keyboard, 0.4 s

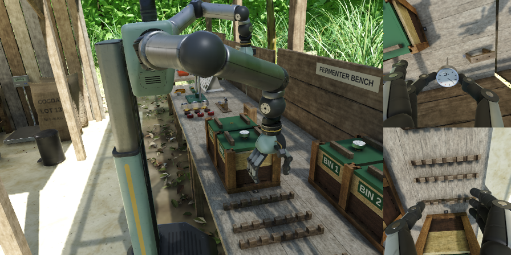R 216 496 773, 0 100 -1, -99 0 -16, 90, tips 0 -55 145, 23 53 146, 0 53 147, -23 53 147. L 275 317 1507, 1 100 1, 18 -1 98, 38, tips 0 29 145, 23 -83 143, 0 -26 147, -23 -78 145. Base. Camera 690, -3 38 93, 100 8 0

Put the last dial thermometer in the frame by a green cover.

L> a35 r19 s89 x15
